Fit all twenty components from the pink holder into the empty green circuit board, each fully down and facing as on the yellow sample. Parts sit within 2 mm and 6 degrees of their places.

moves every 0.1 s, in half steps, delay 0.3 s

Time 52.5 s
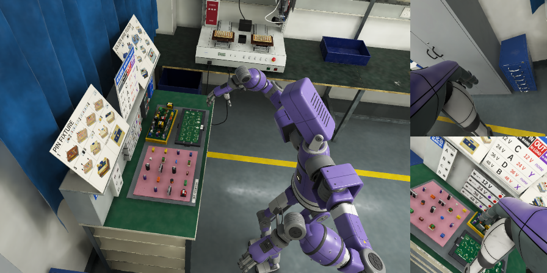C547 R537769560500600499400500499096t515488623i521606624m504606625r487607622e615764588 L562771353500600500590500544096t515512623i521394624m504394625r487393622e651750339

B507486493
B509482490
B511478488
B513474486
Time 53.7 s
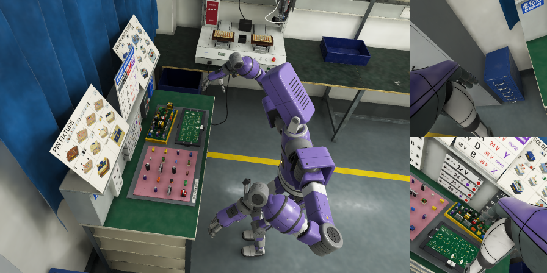C547 R530769595500600499400500509096t515488623i521606624m504606625r487607622e610764613 L534771387500600500594500534096t515512623i521394624m504394625r487393622e622750362

B519461479
B519463479
B518466481
B517467482
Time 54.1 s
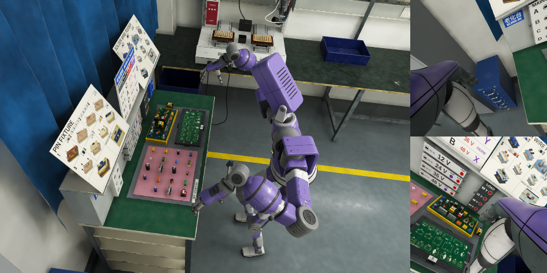C547 R527769617500600499401500515096t515488623i521606624m504606625r487607622e609764630 L518771409500600500596500529096t515512623i521394624m504394625r487393622e605750379

B515470484
B513473486
B512477488
B510481490
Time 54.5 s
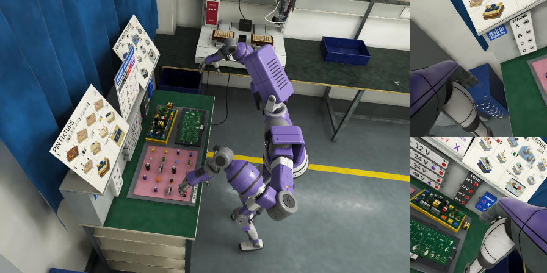C547 R525769636500600499402500520096t515488623i521606624m504606625r487607622e608764646 L505771429500600500597500523096t515512623i521394624m504394625r487393622e589750395

B508484491
B506489493
B503494496
hold
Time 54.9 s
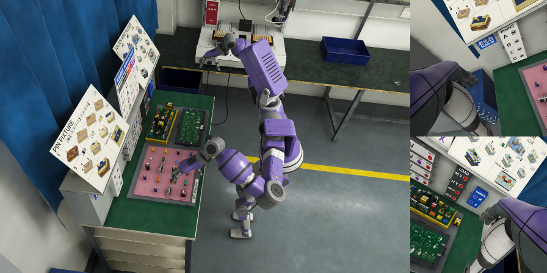C547 R525769649500600499403500524096t515488623i521606624m504606625r487607622e608764656 L497771443500600500598500520096t515512623i521394624m504394625r487393622e580750406

hold
hold
hold
hold
